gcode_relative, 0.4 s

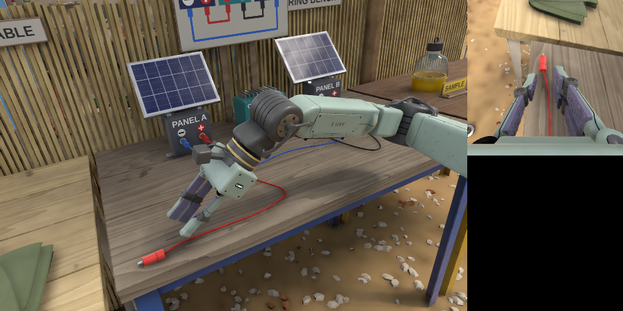R 582 361 72, 15 71 -69, 97 1 23, 28. Base. Camera 142 442 412, 82 -35 -45, -44 -90 -10

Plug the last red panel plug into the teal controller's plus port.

G91 G1 X0.7 Y26.2 Z-18.4 A0.0 B0.0 C-2.2 S28.1
